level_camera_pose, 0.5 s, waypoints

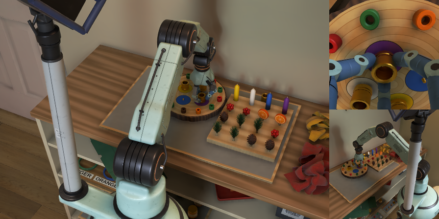R 103 1197 1366, 1 100 0, -99 0 13, 26, tips 0 -21 146, 18 10 146, -18 11 146. Base. Camera 1258, -3 68 73, 100 4 0
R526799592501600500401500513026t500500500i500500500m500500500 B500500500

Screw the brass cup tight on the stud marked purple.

R526799592501600501467500594011t500510496i488493494m511493494
